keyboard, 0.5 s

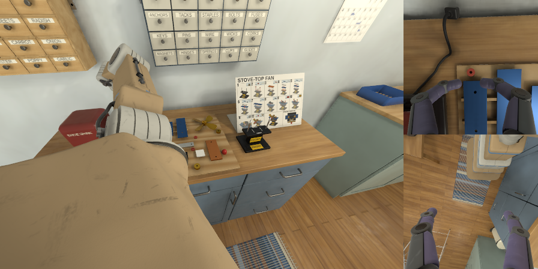R 330 266 -133, 0 100 0, -42 0 91, 126, tips 0 -74 146, 0 74 147. L -382 470 659, -6 96 26, 98 0 21, 30, tips 0 24 130, 0 -23 130. Base. Head 65 42. Camera 521, 0 67 74, 100 0 0

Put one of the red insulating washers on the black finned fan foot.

L> a3 f40 w11 k1 x1
